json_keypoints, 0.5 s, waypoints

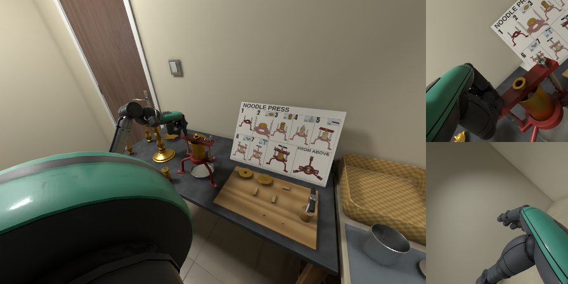R 386 -449 376, 71 70 11, 67 -71 21, 96, tips 15 -12 123, 21 106 124, 4 106 125, -13 107 122, -28 104 102. L 338 601 215, 33 3 -94, -94 -9 -33, 0, tips 21 -44 80, 17 -51 125, 6 -43 75, -10 -40 66, -22 -39 60. Base. Head 52 29. Camera 103 71 519, 49 69 -53, 78 -62 -8
{"right": {"points": [300.6, -532.7, 362.2, 346.9, -407.8, 363.9, 424.4, -490.6, 388.0], "thumb": [14.9, -12.0, 123.1], "index": [21.1, 105.6, 124.2], "middle": [3.9, 106.3, 125.3], "ring": [-12.6, 106.7, 121.6], "little": [-28.1, 104.4, 102.2]}, "left": {"points": [298.3, 596.9, 328.0, 328.9, 599.7, 211.6, 347.7, 601.5, 218.3], "thumb": [21.0, -44.1, 80.2], "index": [16.7, -50.9, 125.5], "middle": [6.2, -43.3, 74.7], "ring": [-9.9, -40.5, 66.0], "little": [-22.2, -38.6, 59.7]}, "base": [0.0, 0.0, 0.000], "head": [0.901, 0.502]}

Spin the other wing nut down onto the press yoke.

{"right": {"points": [300.4, -532.2, 362.6, 346.7, -407.2, 364.2, 424.2, -490.1, 388.5]}, "left": {"points": [310.7, 633.4, 327.4, 341.0, 635.7, 210.9, 359.8, 637.6, 217.5], "thumb": [21.2, -44.5, 79.9], "index": [17.3, -45.8, 124.3], "middle": [6.0, -42.8, 75.0], "ring": [-9.9, -40.5, 65.9], "little": [-22.6, -38.5, 60.0]}, "base": [0.0, 0.1, 0.000]}
